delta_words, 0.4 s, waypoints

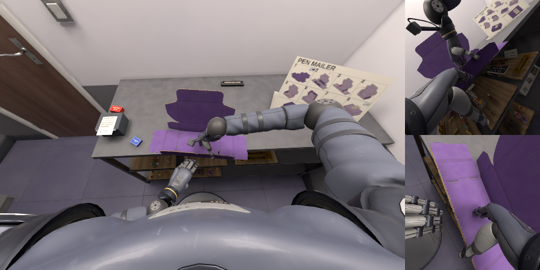R 21 621 267, 16 92 -35, -48 38 79, 96, tips 16 -9 123, 21 104 125, 4 106 125, -13 107 122, -28 103 103. L -53 647 154, 21 90 39, -42 45 -79, 96, tips 15 12 123, 21 -104 125, 4 -106 125, -12 -107 121, -28 -103 103. Base. Head -3 60. Camera 1460, 0 87 50, 100 0 0

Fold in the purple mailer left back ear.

R right 3 down 8 near 5 tipnear 3 tipright 1 close 1t499502500i500502499m501501501r500500500l500501500 L left 40 up 57 away 28 tipnear 6 cw 4 tipleft 3 close 12t500490501i500509500m500512500r500510500l501509505 B500500500 E500500
